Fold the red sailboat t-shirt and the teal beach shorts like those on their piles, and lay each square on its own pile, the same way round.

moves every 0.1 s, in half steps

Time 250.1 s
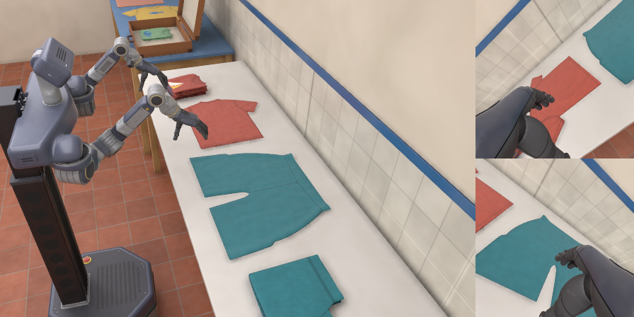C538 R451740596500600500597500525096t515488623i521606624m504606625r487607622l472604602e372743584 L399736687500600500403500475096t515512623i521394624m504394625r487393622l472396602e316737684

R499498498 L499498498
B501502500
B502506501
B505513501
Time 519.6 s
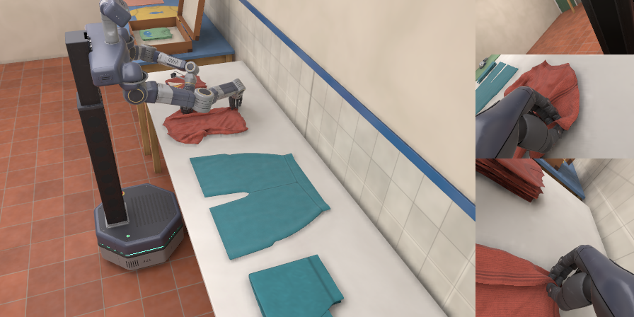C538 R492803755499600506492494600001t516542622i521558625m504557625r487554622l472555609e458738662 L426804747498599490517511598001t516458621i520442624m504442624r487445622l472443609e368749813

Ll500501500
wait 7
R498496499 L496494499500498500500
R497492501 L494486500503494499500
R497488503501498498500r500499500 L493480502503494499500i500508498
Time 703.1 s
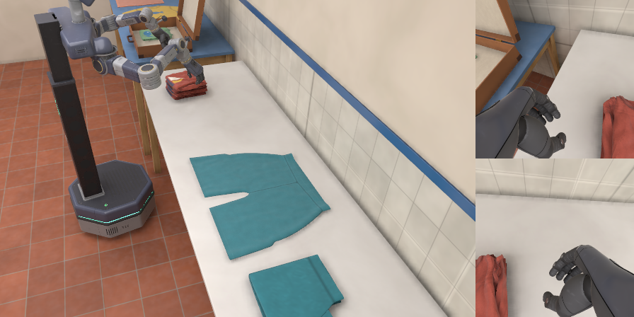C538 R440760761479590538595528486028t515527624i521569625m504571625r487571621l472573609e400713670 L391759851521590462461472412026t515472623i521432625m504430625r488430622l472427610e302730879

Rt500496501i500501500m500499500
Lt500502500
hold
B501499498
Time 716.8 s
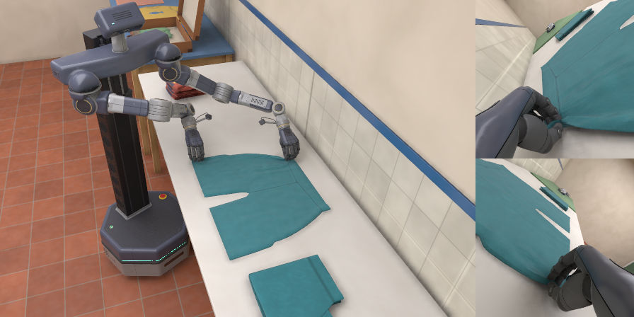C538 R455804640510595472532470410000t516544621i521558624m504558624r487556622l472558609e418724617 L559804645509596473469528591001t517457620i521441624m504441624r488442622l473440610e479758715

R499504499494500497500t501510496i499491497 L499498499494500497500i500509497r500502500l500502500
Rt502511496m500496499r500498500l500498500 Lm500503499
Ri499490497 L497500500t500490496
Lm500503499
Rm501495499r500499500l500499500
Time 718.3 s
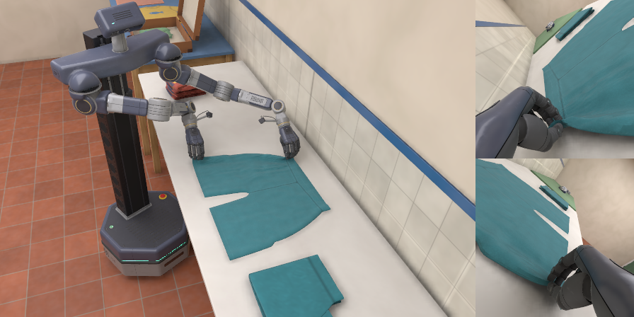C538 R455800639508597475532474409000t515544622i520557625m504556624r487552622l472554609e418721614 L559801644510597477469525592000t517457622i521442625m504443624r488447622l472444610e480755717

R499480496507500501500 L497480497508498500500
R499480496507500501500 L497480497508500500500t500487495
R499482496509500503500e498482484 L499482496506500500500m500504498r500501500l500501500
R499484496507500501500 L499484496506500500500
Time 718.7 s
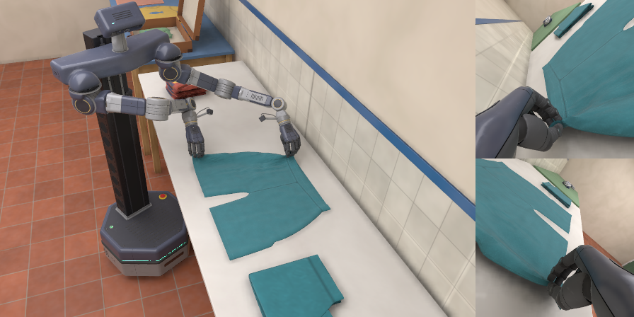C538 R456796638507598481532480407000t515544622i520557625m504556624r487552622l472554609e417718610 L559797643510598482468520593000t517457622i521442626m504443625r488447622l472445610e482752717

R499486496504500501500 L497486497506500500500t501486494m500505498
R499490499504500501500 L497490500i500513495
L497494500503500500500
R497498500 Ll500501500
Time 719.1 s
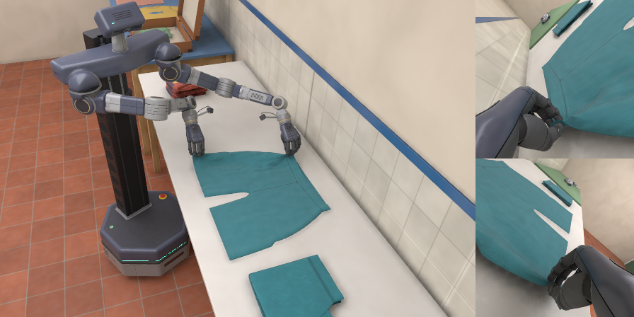C538 R456794638506598484532483407000t515544622i520557625m504556624r487552622l472554609e417716608 L559796643510598485468517593000t517457622i522442625m504445624r488448622l472446610e483751717

R497498500 Lr500501500
hold
hold
R497492497 L497494500
R499480496503500500500 L497490500501500499500
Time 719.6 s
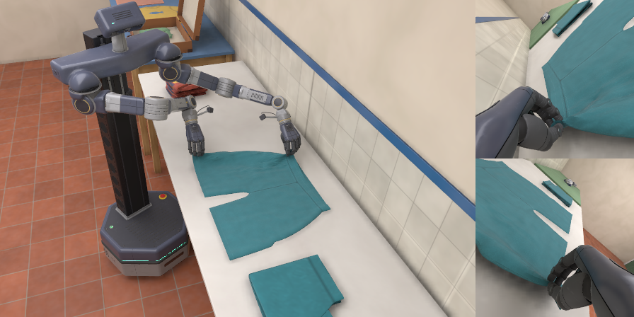C538 R456793637506598484532483407000t515544622i520557625m504556624r487552622l472554609e417716607 L559795643510598486468517593000t517457622i522442625m504445624r488449622l472447610e483750717

R500470494504500499500 L497488500504500499500
R500466492504500499500 L496486499504500499500
R501462487504500499500 L497484497504498499500
R503460486507500498500e490470476 L499484499506498500500
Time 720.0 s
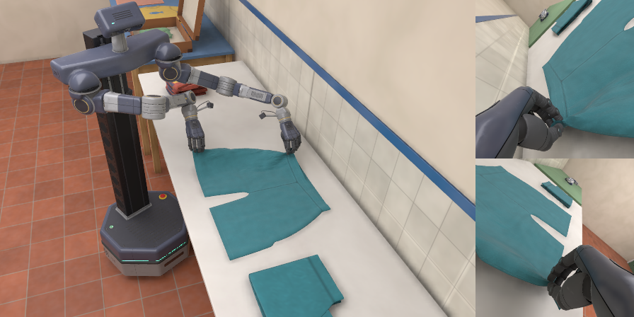C538 R457786635507599488532486406000t515544622i520557625m504556624r487552622l472554609e415712603 L559793643511599489467514593000t517457622i522442625m504445624r488449622l472447610e484749717

R503458486507498498500 L497484497507500498500
R504458484507498498500 L497482497507500498500
R505456483507500498500 L497482497507500498500
R505456480506500497500 L497484497507500498500
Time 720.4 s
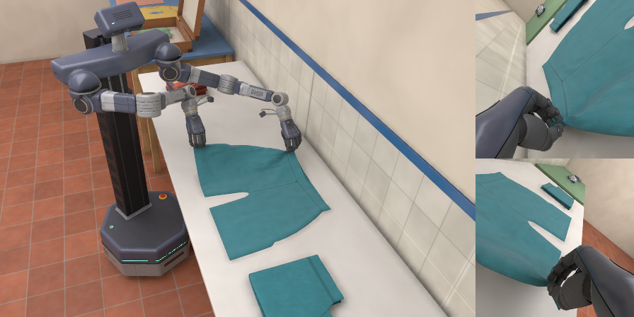C538 R458776632508599493532491406000t515544622i520557625m504556624r487552622l472554609e412705597 L559790642512599494468509594000t517457622i522442625m504445624r488449622l472447610e485746716

R504458479506500497500 L496484496507500498500
R505458477507500498500e480472472 L496482496507500498500
R508458474507500498500e480472475 L496484496507500498500
R510460473507500498500e478480471 L497484494507500498500
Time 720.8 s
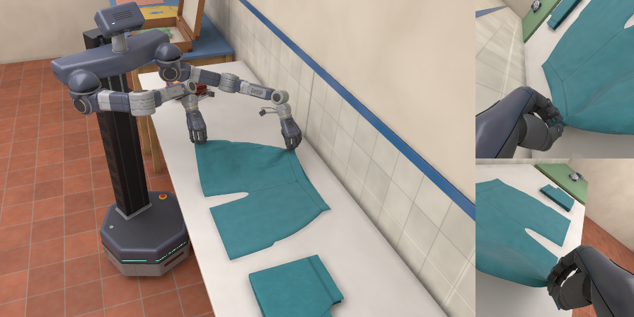C538 R461767627509600498532495406000t515544622i520557625m504556624r487552622l472554609e408699590 L559787642513599500468504595000t517457622i522442625m504445624r488449622l472447610e486743716

R508462472508500500500e477482469 L497484494507500498500
R510462470507500498500 L499486496507500498500
R511464469507500498500 L499486496507500498500
R511466469507500498500 L497486494507500498500
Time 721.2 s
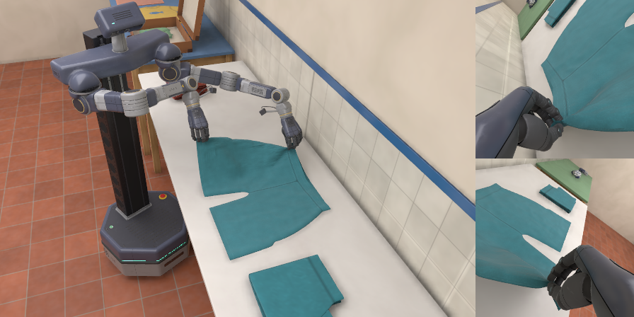C538 R463760620510599504533501405000t515544622i520557625m504556624r487552622l472554609e403696584 L560784641513599505468500595000t517457622i522442625m504445624r488449622l472447610e488740714

R511468466507500498500 L497488494506500500500
R509470467 L499488496506500500500
R509472467504500499500 L497490497506500500500
R510476470507500498500e483488486 L496490496504500499500
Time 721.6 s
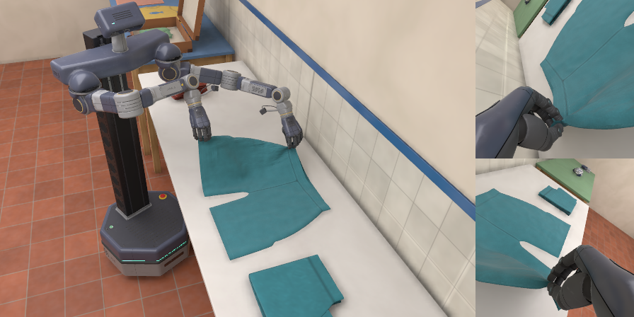C538 R466754613510599508533504406000t515544622i520557625m504556624r487552622l472554609e398694579 L560782640513599509468495595000t517457622i522442625m504445624r488449622l472447610e489737712

R508480472e484490487 L497492494504500499500
R505482474504500499500 L499492496504500499500
R504486484 L499494499504500499500
hold
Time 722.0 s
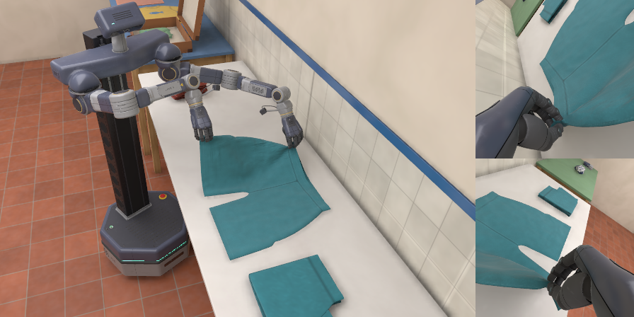C538 R468751609511599511533507406000t515544622i520557625m504556624r487552622l472554609e395692577 L560781639514598512468493594000t517457622i522442625m504445624r488449622l472447610e490736710

hold
R497498500
hold
hold
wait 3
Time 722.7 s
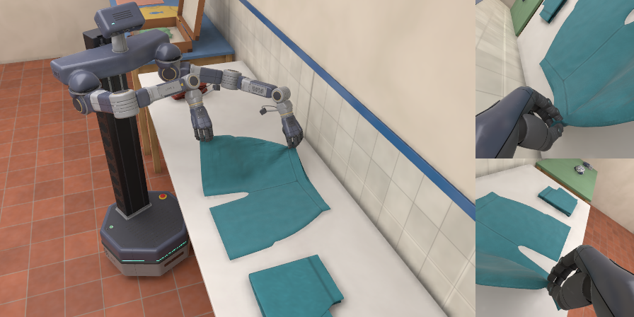C538 R468751609511599511533507406000t515544622i520557625m504556624r487552622l472554609e395692577 L560781639514598512468493594000t517457622i522442625m504445624r488449622l472447610e490735710

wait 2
B502499500
B510495500
B521489500
B533483500
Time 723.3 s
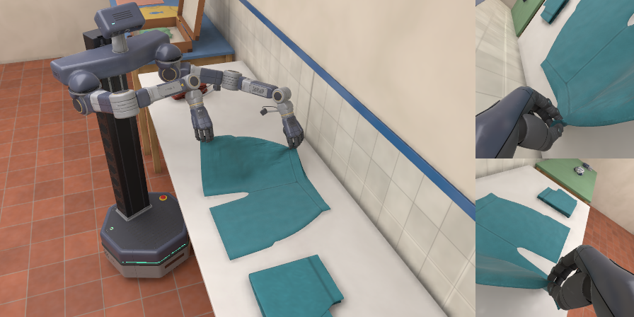C538 R469750605511599510533506406000t515544622i520557625m504556624r487552622l472554609e397693572 L561781636514598512468494594000t517457622i522442625m504445624r488449622l472447610e491735705

L498500490 B541478500
B545476500
B544476500
B539479500
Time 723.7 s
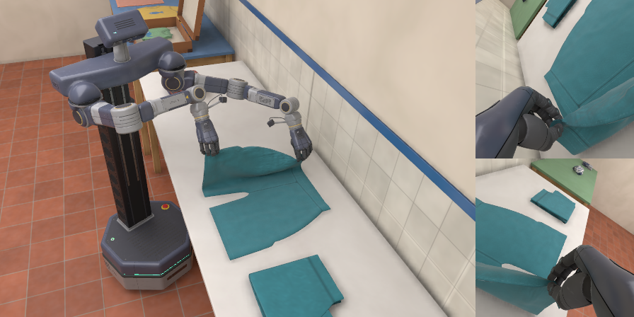C538 R476751582511599511532507406000t515544622i520557625m504556624r487552622l472554609e403693551 L568781613514598513468493594000t517457622i522442625m504445624r488449622l472447610e498735685

B531484500
B520490500
B508496500
hold
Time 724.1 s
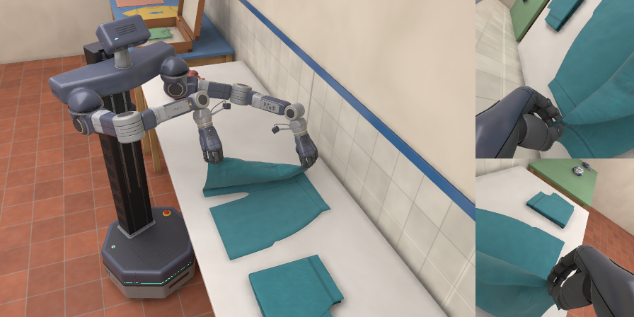C538 R480751573511599511533507406000t515544622i520557625m504556624r487552622l472554609e407692541 L571781603514598512468493594000t517457622i522443625m504445624r488449622l472447610e501735675

R494496506
hold
hold
hold
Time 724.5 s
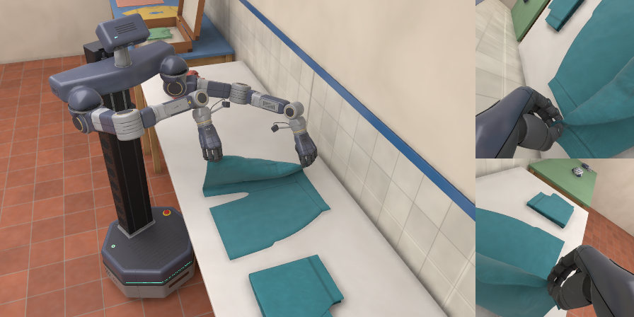C538 R479750574511599511533507406000t515544622i520557625m504556624r487552622l472554609e406692542 L571781605514598512468493594000t517457622i522443625m504445624r488449622l472447610e501735675

hold
hold
hold
hold
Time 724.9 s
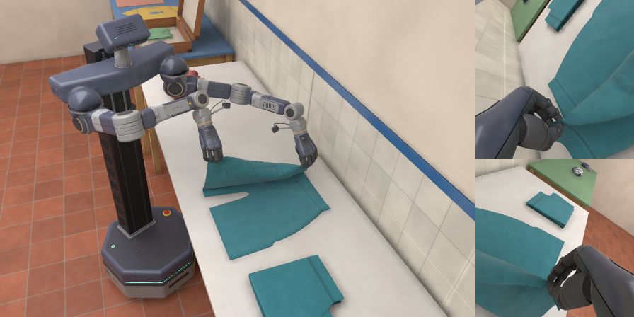C538 R479750574511599511533507406000t515544622i520557625m504556624r487552622l472554609e406692541 L571781604514598512468493594000t517457622i522443625m504445624r488449622l472447610e501735675

hold
hold
hold
hold
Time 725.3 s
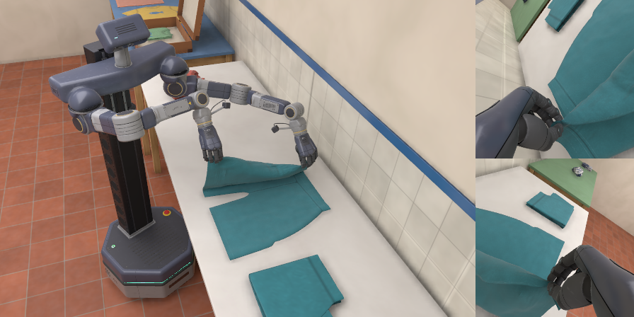C538 R479751573511599511533507406000t515544622i520557625m504556624r487552622l472554609e406692541 L571781604514598512468493594000t517457622i522443625m504445624r488449622l472447610e501735675

hold
hold
hold
hold
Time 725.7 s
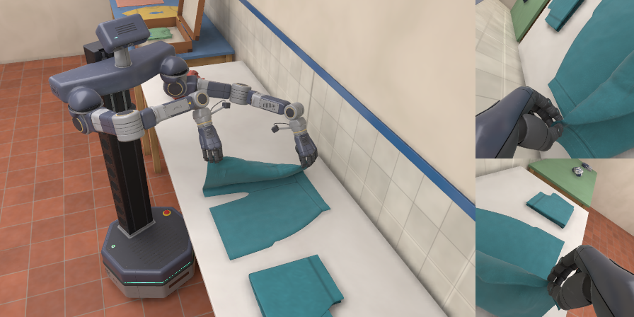C538 R479751574511599511533507406000t515544622i520557625m504556624r487552622l472554609e406692541 L571781604514598512468493594000t517457622i522443625m504445624r488449622l472447610e501735675

hold
hold
hold
hold
hold
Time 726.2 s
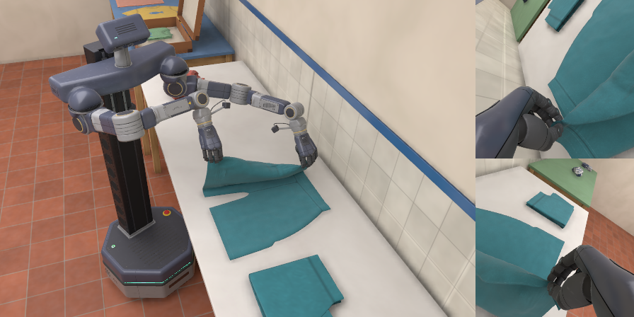C538 R479751574511599511533507406000t515544622i520557625m504556624r487552622l472554609e406692541 L571781604514598512468493594000t517457622i522443625m504445624r488449622l472447610e501735675

hold
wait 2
B506497500
B516492500
B528487501
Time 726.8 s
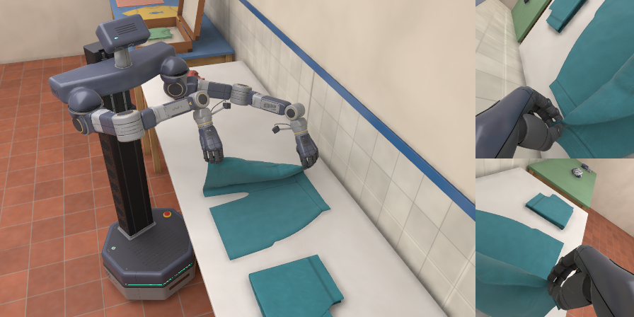C538 R481750570511599510533506406000t515544622i520557625m504556624r487552622l472554609e407692538 L572781601514598512468494594000t517457622i522443625m504445624r488449622l472447610e502735672

B537482501
B544479501
B546477502
B544478502
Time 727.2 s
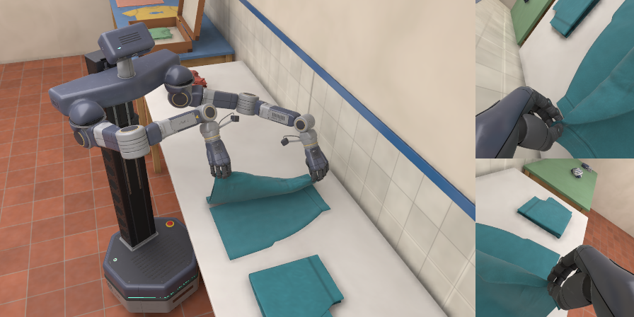C538 R489751548511599511533507406000t515544622i520557625m504556624r487552622l472554609e415693519 L580781579514598513467493594000t517457622i522443625m504445624r488449622l472447610e509735653

B538481501
B530486501
B520491501
hold
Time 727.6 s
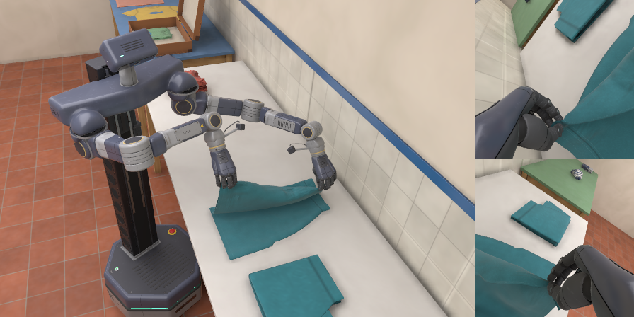C538 R493751537511599511534507406000t515544622i520557625m504556624r487552622l472554609e420692505 L585781568514598513467493594000t517457622i522443625m504445624r488449622l472447610e514735640

hold
hold
hold
hold
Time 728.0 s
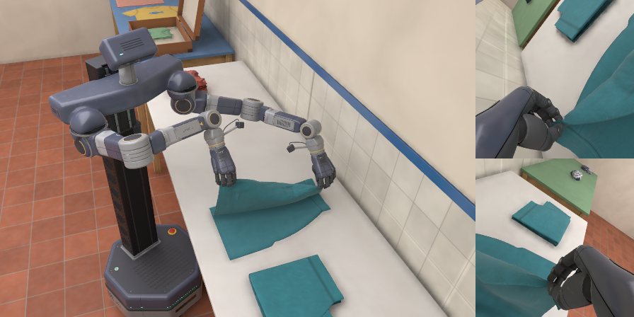C538 R492750539511599511534506406000t515544622i520557625m504556624r487552622l472554609e420692505 L584781570514598512467493594000t517457622i522443625m504445624r488449622l472447610e513735640

hold
hold
hold
hold
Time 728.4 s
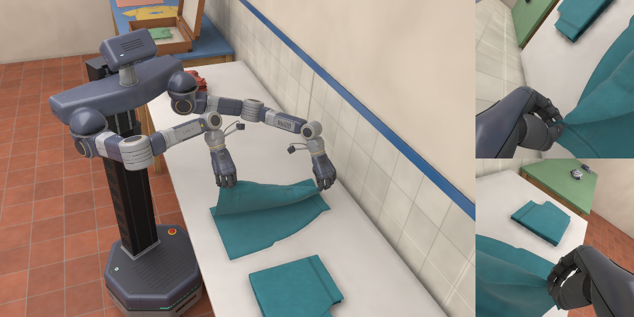C538 R493751538511599511533507406000t515544622i520557625m504556624r487552622l472554609e420692505 L584781569514598512467493594000t517457622i522443625m504445624r488449622l472447610e514735639

hold
hold
hold
hold
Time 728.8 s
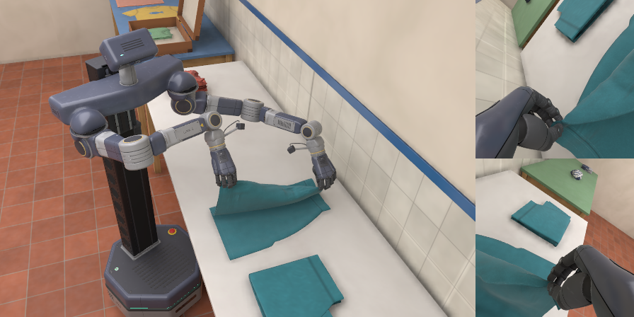C538 R493751538511599511533507406000t515544622i520557625m504556624r487552622l472554609e420692505 L584781569514598512467493594000t517457622i522443625m504445624r488449622l472447610e514735640

R493496504503500500500 L494492506501500499500
R492490509 L493486513504500499500
R490488513504500499500 L492484517506500500500
R489486514507500499500 L490482518506500500500
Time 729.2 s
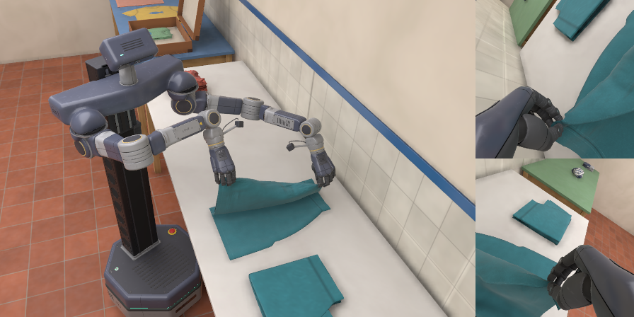C538 R492749540511598514533509406000t515544622i520557625m504556624r487552622l472554609e420692505 L583779572514598515467490594000t517457622i522443625m504445624r488449622l472447610e514734641

R489486514507502499500 L492480520506500500500
R487484516506502500500 L492478520506500500500
R489484517507500501500 L490478521508502500500
R487484518508500500500 L489478523508502500500
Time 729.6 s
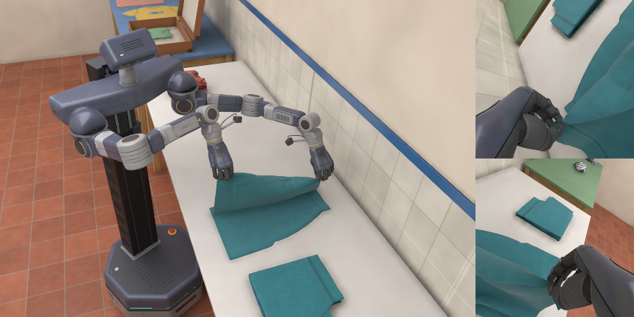C538 R490746544511598519533515407000t515544622i520557625m504556624r487552622l472554609e419692505 L582775576514597520468485593000t517457622i522443625m504445624r488449622l472447610e514732644

R486484517508500500500 L489478523508500500500
R487484516507500499500 L489476523507500499500
R487484516507502499500 L490478521507500499500
R487484516507502499500e497490503 L490480521506500500500
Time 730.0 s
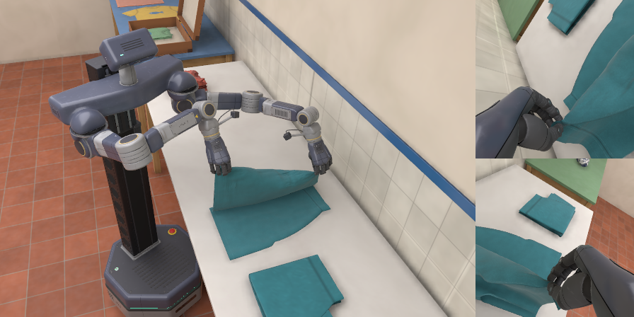C538 R488743548512596524532520407000t515544622i520557625m504556624r487552622l472554609e419691504 L580770581515596525468480593000t517457622i522443625m504445624r488449622l472447610e513729647

R489486514506500500500e497490503 L492480520506500500500
R489486514506500500500 L492480520506500500500
R490488513506500500500 L492484517506500500500
R492490509506500500500 L493486513506500500500
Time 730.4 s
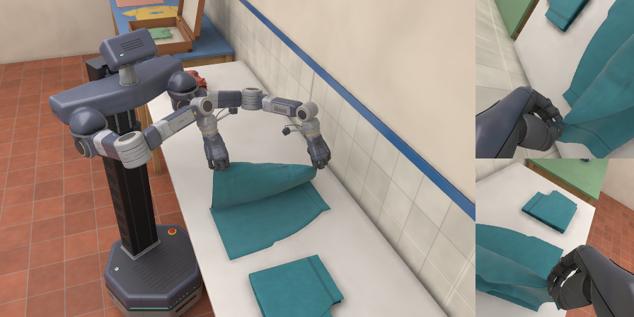C538 R486740551512595528532523408000t515544622i520557625m504556624r487552622l472554609e418690504 L579767586515594529468477592000t517457622i522443625m504445624r488449622l472447610e513727649

R493494504
L496496501
R496498501
hold
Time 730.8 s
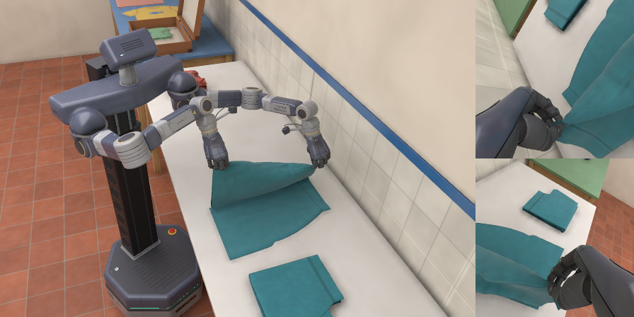C538 R486740551512595529532524408000t515544622i520557625m504556624r487552622l472554609e418690504 L579766586515594530468476591000t517457622i522443625m504445624r488449622l472447610e513726650

hold
R497498500
hold
hold
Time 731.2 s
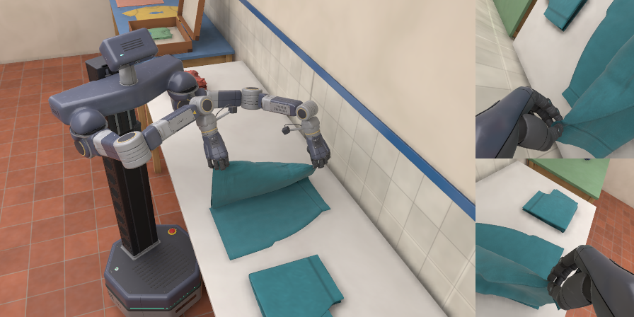C538 R486740551512595529532524408000t515544622i520557625m504556624r487552622l472554609e418690504 L579766586515594530468476591000t517457622i522443625m504445624r488449622l472447610e513727650

hold
hold
hold
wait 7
R497506494 L497502497501500499500
